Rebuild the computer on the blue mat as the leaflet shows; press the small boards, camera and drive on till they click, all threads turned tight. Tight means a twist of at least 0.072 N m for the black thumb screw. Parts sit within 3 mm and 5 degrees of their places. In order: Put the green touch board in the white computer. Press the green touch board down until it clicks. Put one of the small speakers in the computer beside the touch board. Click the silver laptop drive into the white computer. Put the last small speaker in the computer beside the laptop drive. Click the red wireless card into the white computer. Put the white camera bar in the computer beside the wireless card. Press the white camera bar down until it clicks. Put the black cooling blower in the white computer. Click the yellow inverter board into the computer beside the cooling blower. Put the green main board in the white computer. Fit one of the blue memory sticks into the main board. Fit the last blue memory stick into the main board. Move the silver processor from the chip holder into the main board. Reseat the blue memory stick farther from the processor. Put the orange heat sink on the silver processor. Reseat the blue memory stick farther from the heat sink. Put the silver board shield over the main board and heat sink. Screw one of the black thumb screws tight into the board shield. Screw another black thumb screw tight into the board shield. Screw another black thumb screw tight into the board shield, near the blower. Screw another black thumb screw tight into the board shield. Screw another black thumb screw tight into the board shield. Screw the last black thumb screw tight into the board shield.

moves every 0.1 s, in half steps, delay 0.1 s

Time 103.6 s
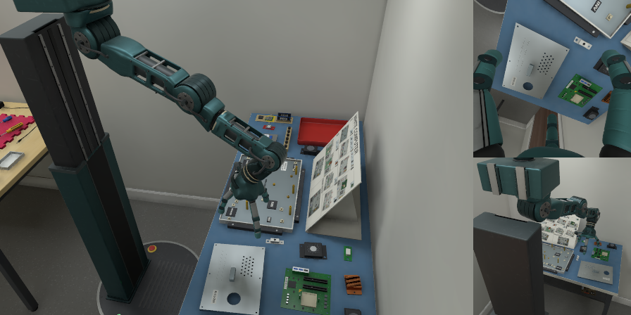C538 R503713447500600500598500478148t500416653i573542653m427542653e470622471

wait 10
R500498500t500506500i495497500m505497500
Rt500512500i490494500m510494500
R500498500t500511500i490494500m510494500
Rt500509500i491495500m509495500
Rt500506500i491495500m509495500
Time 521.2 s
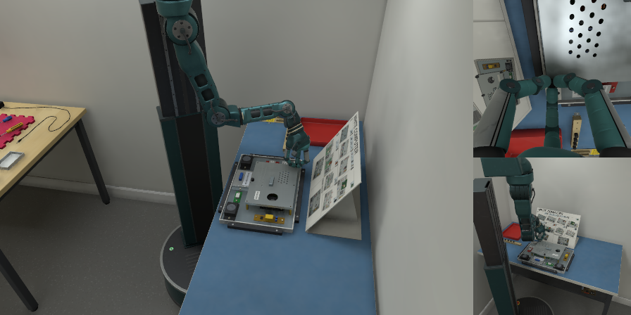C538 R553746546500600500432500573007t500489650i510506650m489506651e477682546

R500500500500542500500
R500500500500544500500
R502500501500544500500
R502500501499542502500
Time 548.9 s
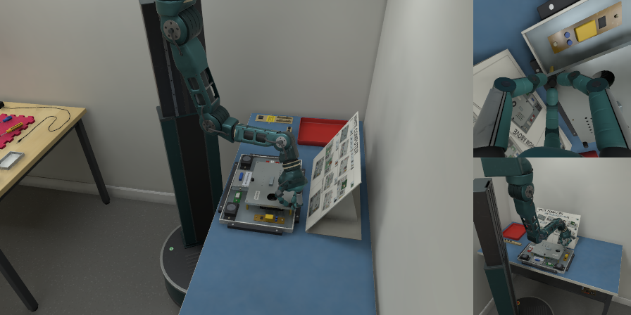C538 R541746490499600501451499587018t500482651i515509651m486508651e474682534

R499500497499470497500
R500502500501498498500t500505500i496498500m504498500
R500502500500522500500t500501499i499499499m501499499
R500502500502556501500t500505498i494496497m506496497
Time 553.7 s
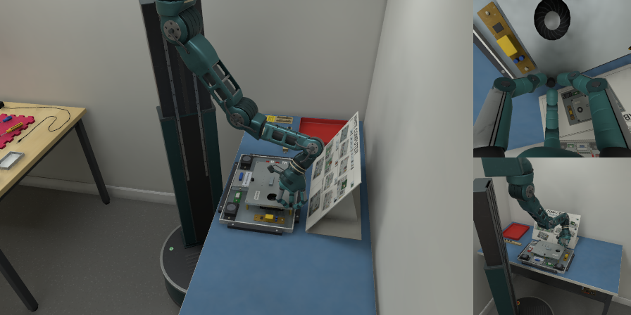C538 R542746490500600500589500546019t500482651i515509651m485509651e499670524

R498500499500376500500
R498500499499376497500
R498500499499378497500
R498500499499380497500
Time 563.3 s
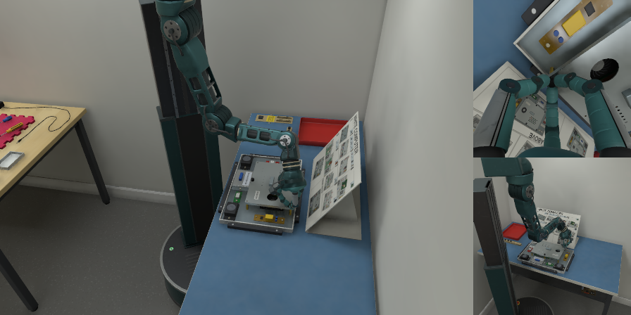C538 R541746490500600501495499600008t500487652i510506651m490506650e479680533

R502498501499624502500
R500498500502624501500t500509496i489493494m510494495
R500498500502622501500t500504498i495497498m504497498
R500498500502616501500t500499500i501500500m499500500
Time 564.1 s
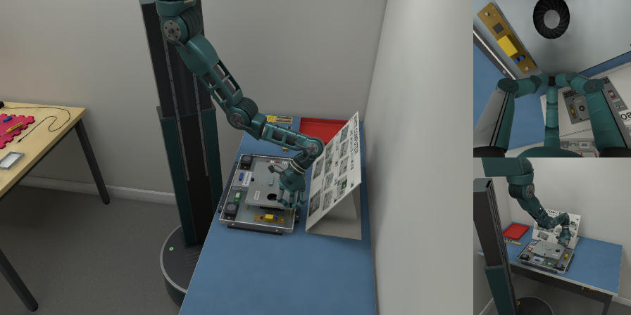C538 R541746489500600500591500543011t500485652i512507652m490506650e499670523

R500500500500376500500t500497500i502501500
R499500497498376499500
R498500499499378497500i502501500m498501501
R497500501501378498500t500499501i502501501m497502502
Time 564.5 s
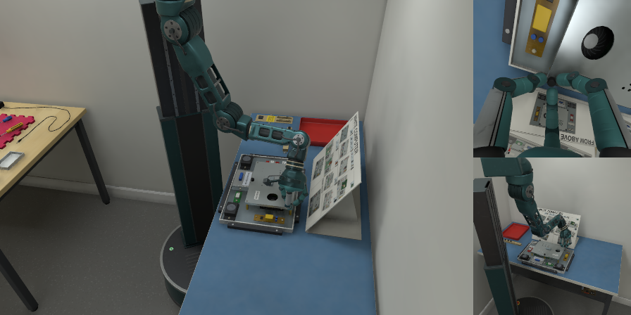C538 R541746490500600501526499596017t500482652i514508651m487508650e486678531

R497500501498384499500t500499501i503501501
R498500499499392497500m497502501
R501500498499410497500t500504500i497498501m503498501
R501500496499442497500t500505500
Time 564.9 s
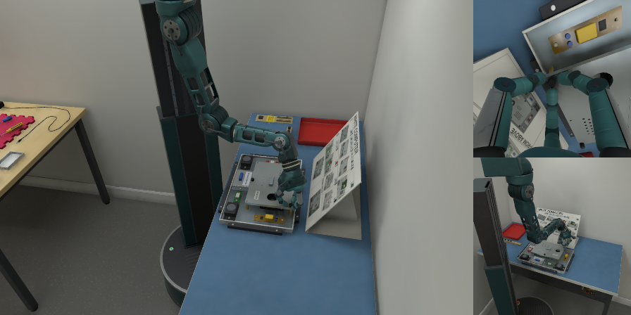C538 R541746490499600500448499585021t500480653i516509652m485509652e473682534

Rt500505500
R500502500501502498500t500501499i498499499m502499499
R499502502500530500500t500505498i493496497m507496497
R499502502502564501500t500510495i487493493m512493493
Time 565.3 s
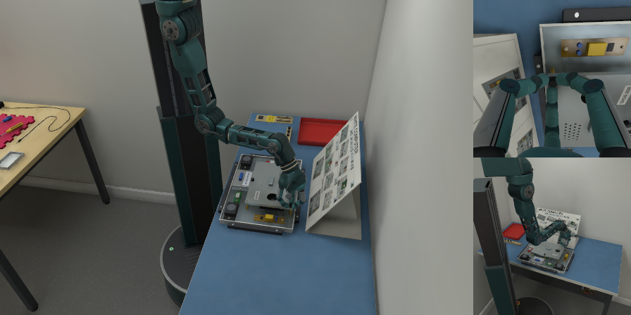C538 R541746490500600500429500570013t500486652i513508653m488507653e471683534

R502500501502592501500t500513494i484491490m516491490
R502500501500608500500i485491491m514492491
R502500501500618500500
R502500501500622500500
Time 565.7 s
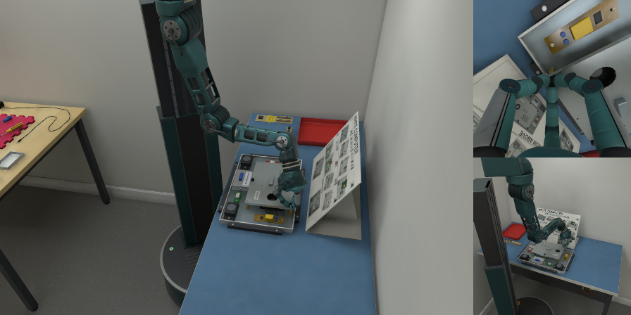C538 R541746490500600501478499598007t500487651i511506651m490506651e477681533

R502500501499624502500i486492492m513492492
R502500501499622502500
R502500501501624503500t500509496i489494494m510494494
R502500501502624501500t500503498i496498498m503498498
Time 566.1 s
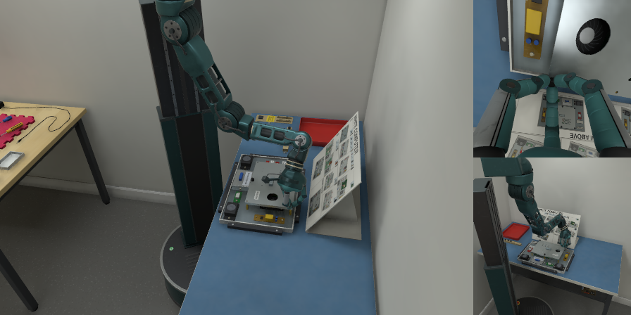C538 R541746490501600500559500580007t500487651i510506651m491505651e491675528

R500500500502616501500t500500499i501500500m499500500
R499500504504574501500t500500499m498501500
R495500509505530504500t500500499i500500499m496502501
Rt500498500m496502501
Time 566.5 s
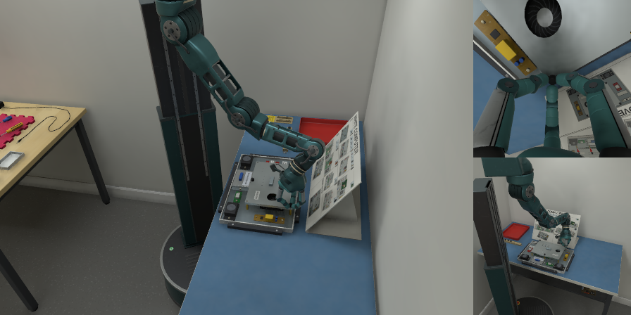C538 R542746489501600499598500519010t500485652i513507652m491505650e502667520

R499500504t500496500i503502500m496503501
R500500500501500498500t500497500m497502500
Rt500499500i502501500
R501500498t500499500i502501500m498501500
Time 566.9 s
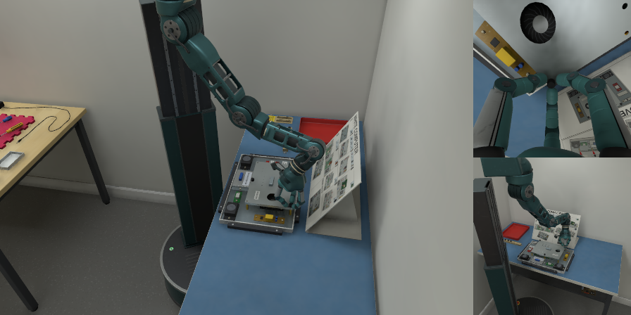C538 R541746490500600500599500517018t500482652i515508651m486508652e502667520

R502500501500492500500i502501501m498501501
R502500501500452500500t500498501m498501501
R499500502500408500500
R497502501500384500500
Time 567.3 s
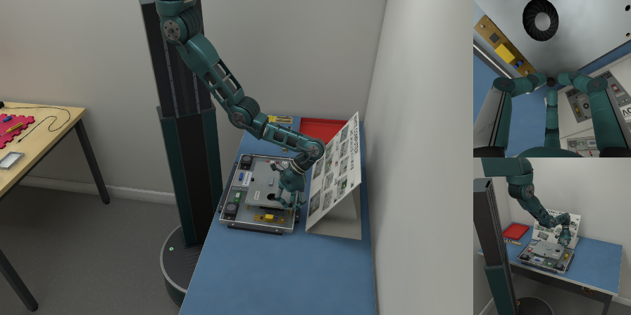C538 R542746490500600500596500529021t500481652i516509652m484509652e501668521

R497502501498380499500
R498500499498378499500i501501500
R498502499498378499500
R500502500498378499500
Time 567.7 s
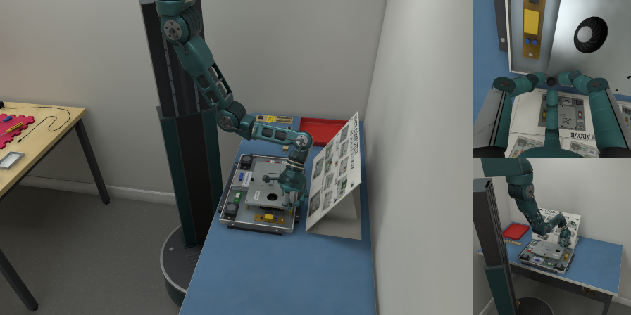C538 R541746490500600501543499590023t500480653i517510652m483510652e489677529

R500500500501380498500
R498500499501386498500
R498500499499394497500t500501500i501501501
R500500500499418497500t500505500i497498501
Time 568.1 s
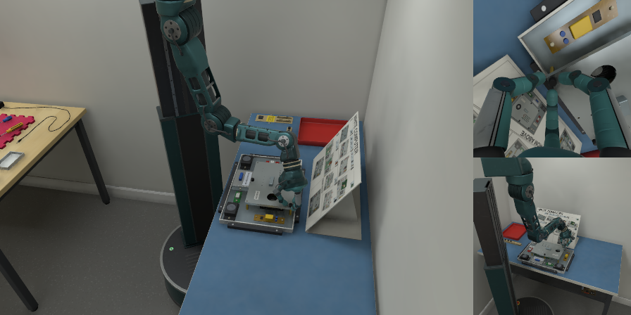C538 R541746490499600501461499592023t500480653i517510652m483510652e475682533

R501500498499450497500t500505500
Rt500505500i496497500
R500502500501504498500t500504500i495497500
R500502500501536498500t500506497i493496496m507496497
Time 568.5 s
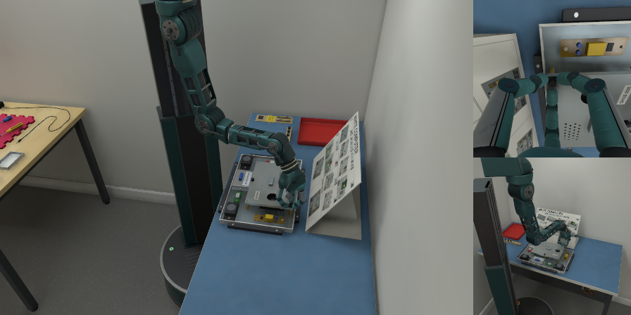C538 R541746490500600500428500569018t500485653i514508653m483510652e471683534

R499502502502572501500t500512493i484491490m517490491
R501502503502598501500t500519489i477486483m525486484
R501500503500612500500t500519489i477487484m521488486
R501498503500620500500m519489487
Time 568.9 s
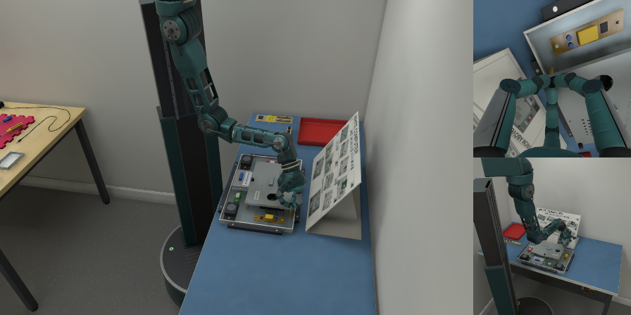C538 R541746490500600501463499593007t500488651i510506651m490506649e475682534

R502498501499624502500
R502498501499624502500
R504498501499624502500
R504498501499626502500t500512493i485491490m513492492
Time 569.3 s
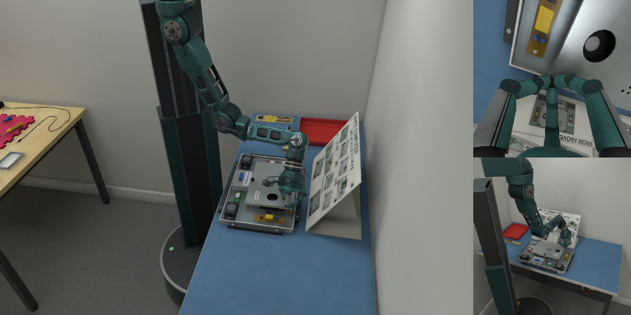C538 R541746490501600501544499590007t500488651i510506651m490506649e488677530

R502498501501626503500t500503498i496498498m503498498
R499498502501596503500t500500499i501500500m499501500
R498500506501510503500t500501499m496502501
R498500506500428500500t500499499i500500499m496503501
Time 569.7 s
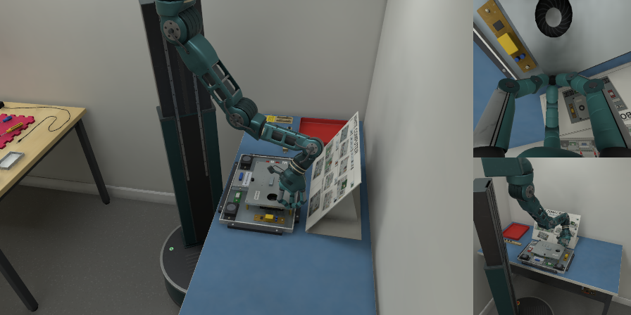C538 R542746489501600500595499531009t500486651i512507652m492505648e501669522

R498500506500386500500t500499500i501501500m496502501
R497500503500378500500t500498500
R498500499500378500500i502501500m500500501
R501500498498378499500m501500500
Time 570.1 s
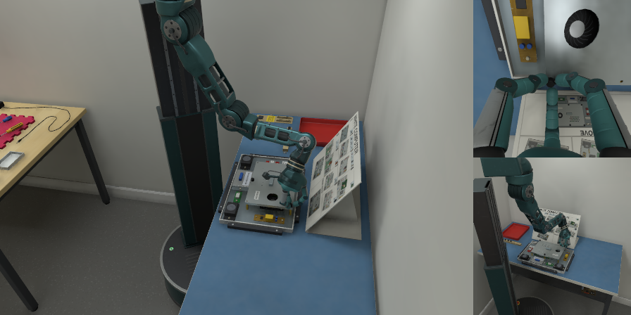C538 R541746490500600501558499582014t500484652i513507651m487507649e491675528

R501500498498378499500
R500500500498380499500t500499500i502501500m499501500
R498498499499386497500t500498501i502501501m497502502
R499498497499396497500t500499501m496502503
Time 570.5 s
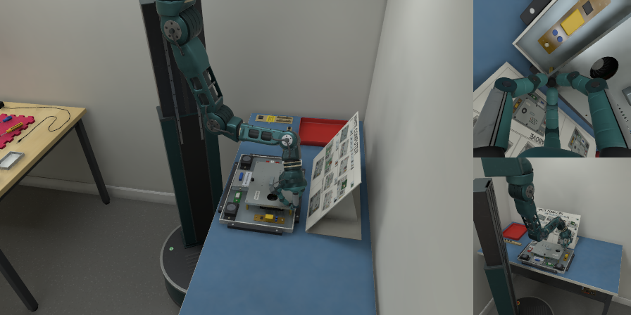C538 R541746490499600501476499597015t500483651i514508651m488507650e477681533

R501500496499424497500t500503501i498499501m500500502
R501500496499458497500m502499501
R500500500501488498500t500505500i497498500m504498500
R500500500500510500500i496498500m504498500
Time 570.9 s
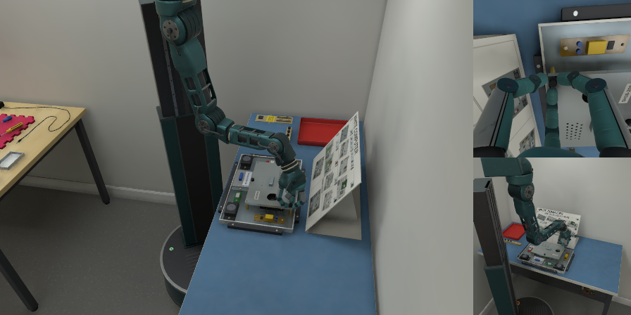C538 R541746490500600500429500570016t500484652i514508652m486508652e471683534

R500502500500544500500t500505498i495497497m505497497
R499502502500578500500t500510495i487493493m512493493
R499502502500602500500t500514492i483490489m516491489
R502500501500616500500t500515492i483490489m516491490
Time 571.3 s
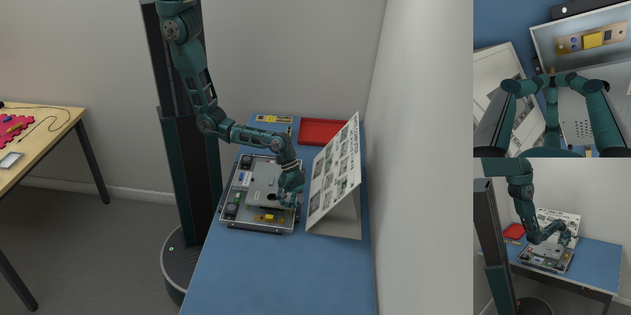C538 R541746490500600500450500587009t500487652i511507651m490506651e473682534

R500500500500624500500t500508496i490494495m509495495
R500498500500626500500t500501500i499500500m500500501
R500498500499582502500t500499500i501501500m498501500
R499500502501490503500t500498500i502501500m498501500
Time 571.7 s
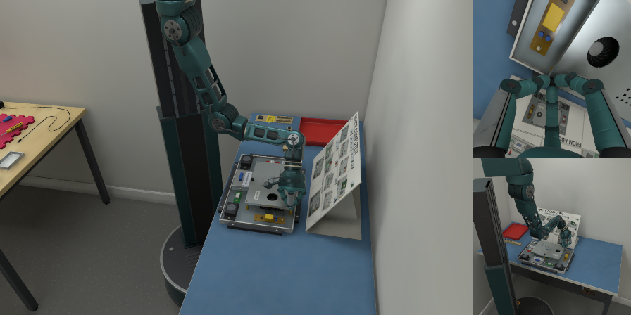C538 R541746490501600500531500595009t500487652i512507651m490506651e485678531

R499500502502412501500t500498500i502501500m498501500
R497500501500380500500t500497500i502501500m497502500
R498500499498378499500t500496499i504502500m497502500
R501500498498384499500t500497500
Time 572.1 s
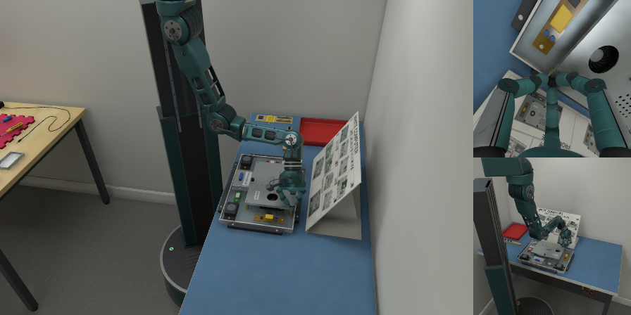C538 R541746490500600501495499600014t500484652i513508651m488507651e480680532

R503498497499398497500t500503500i500500501m500500501
R503498497499442497500i498499501
R501498498499486497500t500505500m502499501
R500500500501508498500t500503500i497498500m503498500
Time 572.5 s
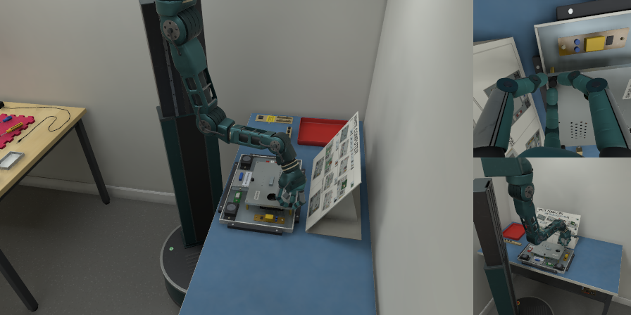C538 R541746490499600500434500575016t500484652i515509652m486508652e472682534

R500500500501510498500t500501500i499500500m499500500
R500500500500506500500t500506497i492496496m507496496
Rt500513493i484491490m515491490
Rt500511494i486492492m513492492
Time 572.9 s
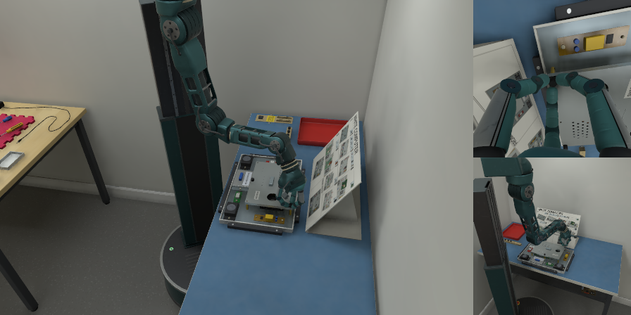C538 R541746490500600500438500579011t500487652i513507652m488507651e472682534

Rt500512493i485491491m513493492
Rt500512493i484491490m514492491
hold
hold
Rm514492492
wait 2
R500498500500510500500
R500498500500520500500
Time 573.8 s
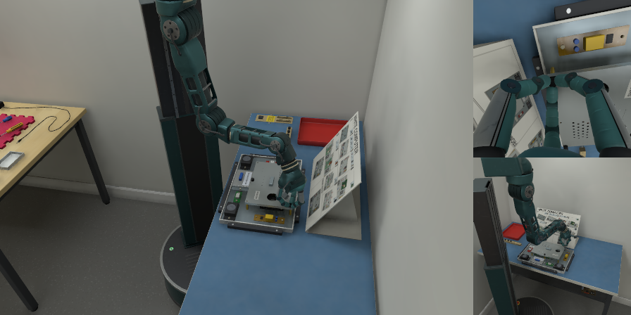C538 R541746490500600500439500579007t500488651i511507651m491505650e472682534

R500498500500530500500
R500498500500536500500
R500498500500544500500
R500500500500490500500t500513493i483490489m515491490
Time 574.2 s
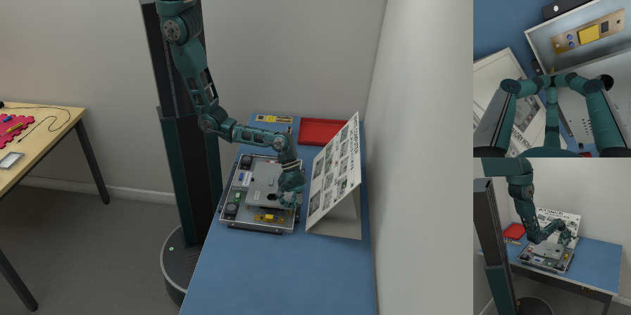C538 R541746490500600500457500590007t500488651i511507651m490506650e474682534

hold
Ri483489489
Ri483489489
hold
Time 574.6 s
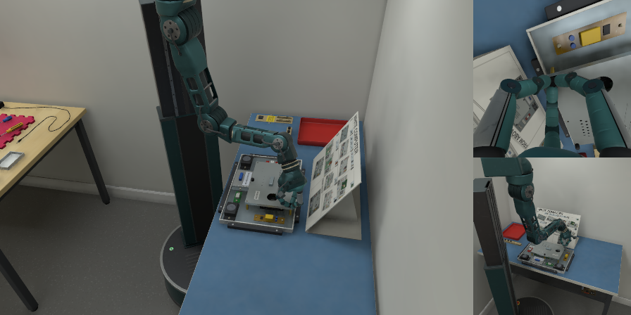C538 R541746490500600500450500587007t500489651i511507651m491505650e473682534

R500500500500506500500t500512494i485490490m514492491
R500500500500520500500
R500500500500534500500
R500500500500540500500t500514492i482488488m516490488
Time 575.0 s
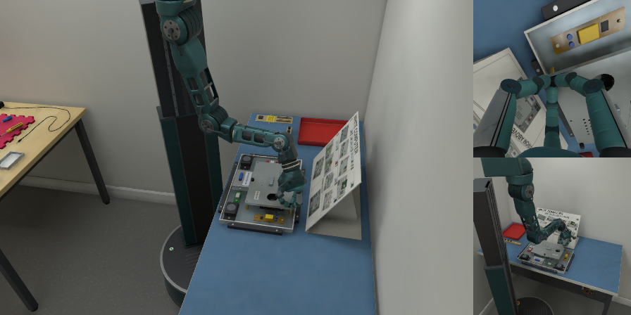C538 R541746490500600500458500591007t500489651i512507651m491505650e474682534

R499500502500542500500t500516491i480487486m519489486
R499500502500542500500t500518490i477485484m521488485
R497500501499542502500i477485483m520488485
R497498501499542502500i477485484m519489486
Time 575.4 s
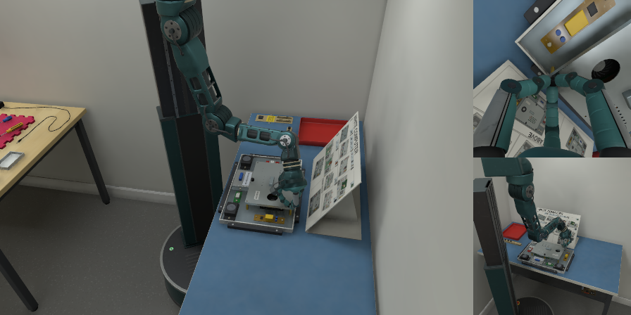C538 R542746490501600500486500599006t500489651i512507651m492505649e478681533

R497498501500536500500t500511494i486491491m512493492
R497498501500522500500t500502499i498498499m502499499
Rt500499500i501501500m500500499
Rt500499500i502501500m499500500
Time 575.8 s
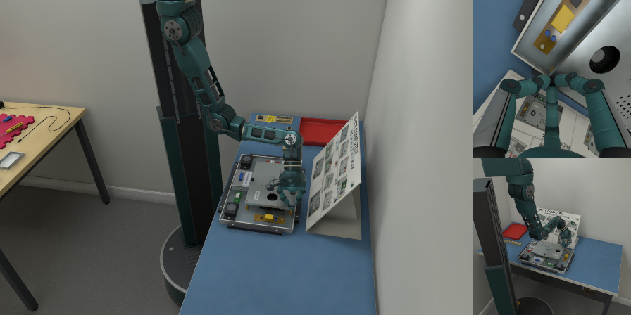C538 R541746490500600500506500600009t500487652i512507651m490506650e481680532

Rt500499499i502501500m499500499
Rt500499499i502501500m499501500
Rt500497499i502501500m498501499
Rm498501500
hold
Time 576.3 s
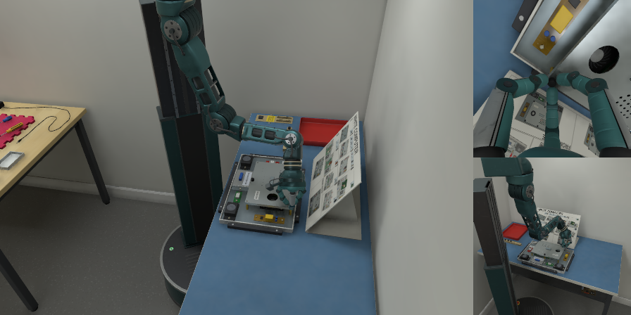C538 R541746490500600500506500600015t500484651i515508651m488507650e481680532

Rt500498501i501501501m497501502
Rt500498501i502501501m497502502
Rt500498501m496502502
hold
Rt500499500i501501500
hold
R500494500
R500482500
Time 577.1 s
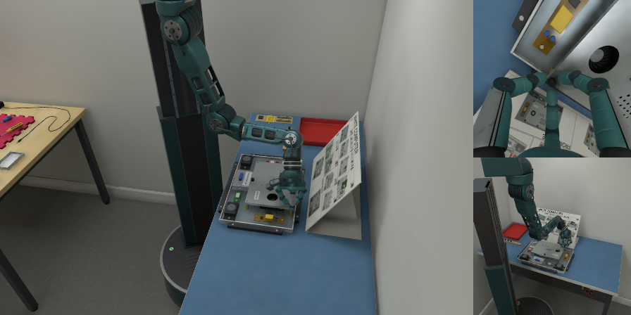C538 R541746490500600500506500600022t500480652i517510652m483510652e481680532

R500476500
R500484500
hold
hold
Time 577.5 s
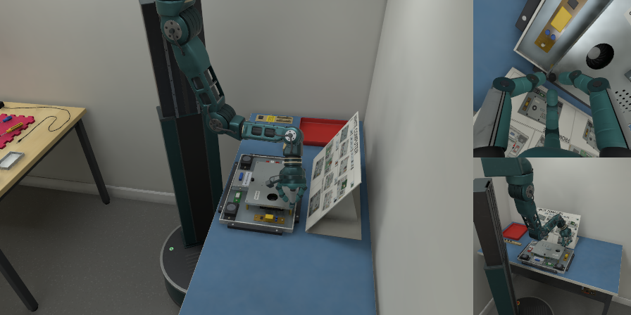C538 R541742490500600500506500600023t500480652i517510652m483510652e481680532

hold
hold
hold
R501500498
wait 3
R502490518500492500500i499499500m501500500
R503480537500484500500t500504499i494497498m505497498
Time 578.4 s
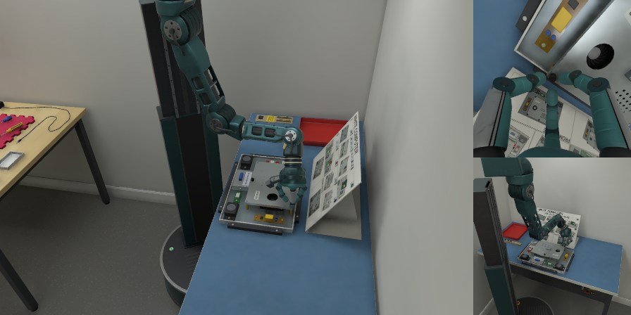C538 R541742490500600500506500600023t500480652i517510652m483510652e481680532

R504482562500472500500t500501500i498499500m502499500
R507488582502462501500t500505498i494496497m506496497
R509494604502452501500t500498501i503502501m497502501
R512496618500446500500
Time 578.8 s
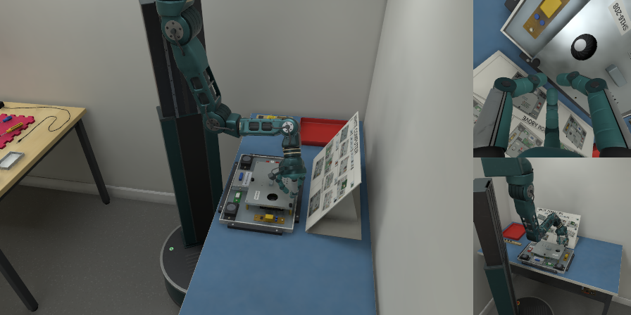C538 R542739501500600500488500599016t500483651i514508651m487508651e477682537

R511500625500444500500
R511502627503442499500i502501501m498501501
R511504627503442499500
R513504627503442499500
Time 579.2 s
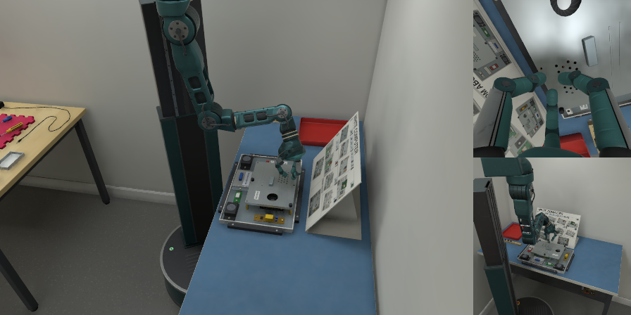C538 R544739526500600499451501587022t500481652i517510652m484509652e470683542

R512506629502442501500
R512506629502440501500
R512508629502440501500
R512510629503442499500
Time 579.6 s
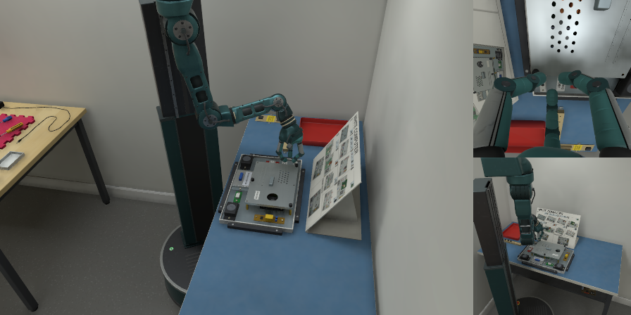C538 R547740552500600499420500560022t500481652i517510652m483510652e469683546

R510512628503442499500
R512510629504442500500
R513512627502442501500
R513514627502442501500
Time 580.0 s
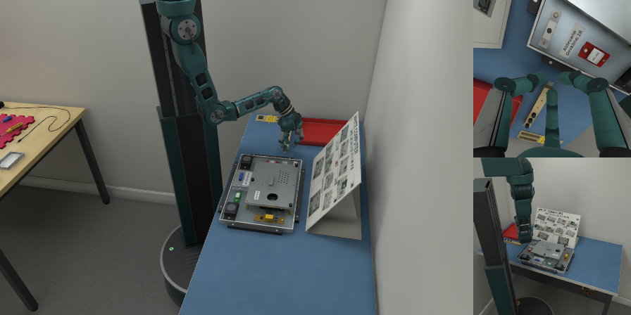C538 R549742578500600499403500522022t500481652i517510652m483510652e473682552

R510514624502444501500
R510514618503446499500
R508516600503454499500
R507518580503464499500
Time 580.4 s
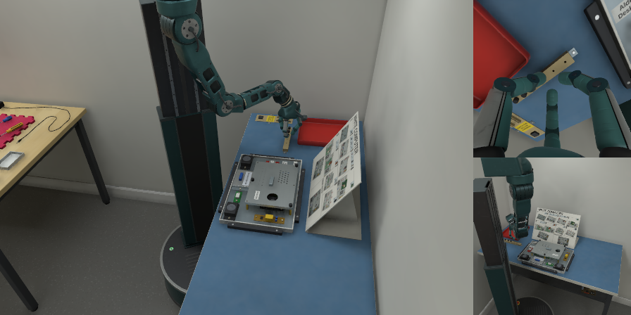C538 R550745603500600499402500483022t500481652i517510652m483510652e481678561

R506524552502476501500
R504528529502486501500
R502520511
R501508503
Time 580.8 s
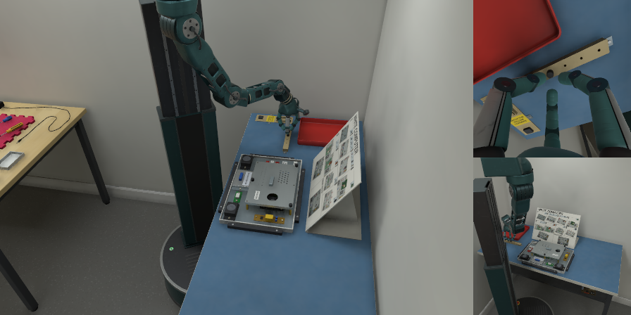C538 R551750616500600499407499464022t500481652i517510652m483510652e486674569

hold
hold
R501508496
R504516495501502498500
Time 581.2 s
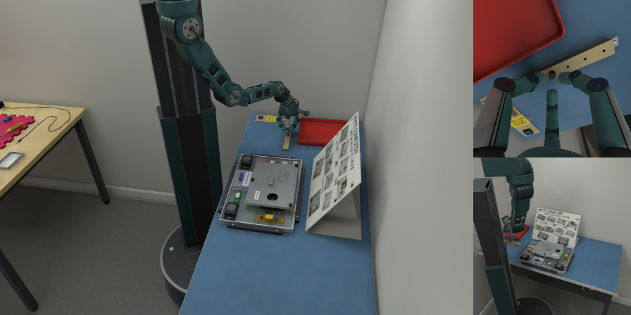C538 R552751616500600500407500463022t500481652i517510652m483510652e487674569

R503518497
R503516499t500503500i498499500m502499500
R500514500t500505500i496498500m504498500
R500510500
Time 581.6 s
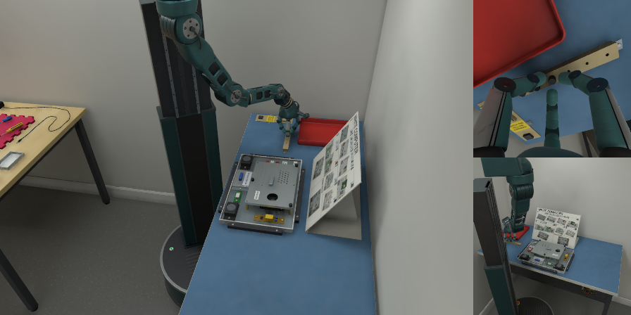C538 R552754615500600500407500464022t500481652i517510652m484510652e488673569

R498506499t500505500i496498500m504498500
R500502500t500505500i496498500m504498500
Ri496498500m504498500
Rt500502499i497499499m502499499
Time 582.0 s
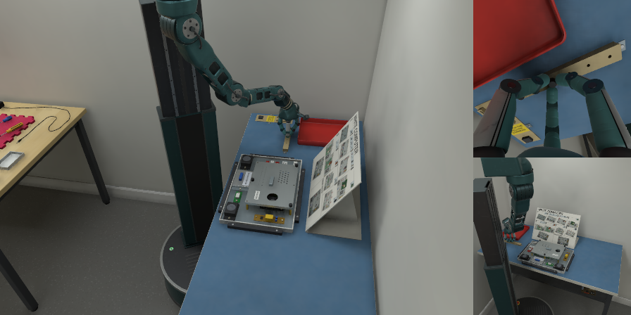C538 R552756615501600500407501464011t500487653i513507653m488507652e488673570

Rt500504497i494496496m507496496
Rt500508495i490494493m510494493
hold
hold
